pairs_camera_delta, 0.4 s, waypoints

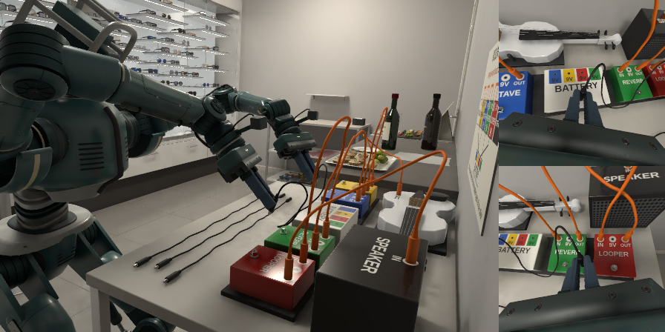R 40 69 695, 60 80 -1, -26 18 -95, 9. L 162 26 909, 42 85 -31, -74 12 -66, 10. Base. Camera 1179, 4 -97 -22

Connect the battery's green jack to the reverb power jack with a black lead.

R: position x=+54 y=+21 z=+33 rotation rx=-5.7 ry=+9.5 rz=-16.6 grip=-9 | L: position x=+1 y=+42 z=-51 rotation rx=-13.5 ry=-2.6 rz=-13.4 grip=-10 | base forward=+0 left=+0 turn_left=+0.0
